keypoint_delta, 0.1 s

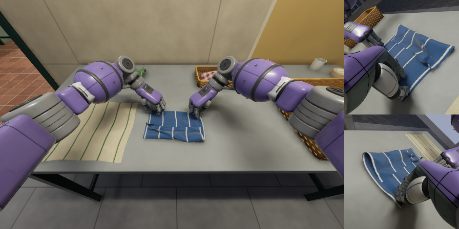R 116 443 386, -1 100 -1, -93 -1 -37, 0, tips 15 45 124, 23 52 126, 5 47 125, -13 47 121. L -83 445 404, 4 100 -1, -95 4 32, 20, tips 15 -29 124, 21 -64 126, 4 -64 125, -12 -64 121. Base. Head 0 49. Camera 461, 0 75 66, 100 0 0

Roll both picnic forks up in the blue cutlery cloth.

R500500500t502516493i498489495m500495497r500500500 L499497500496500501504500498t501502500i500500500m500500500r500500500 B500500500
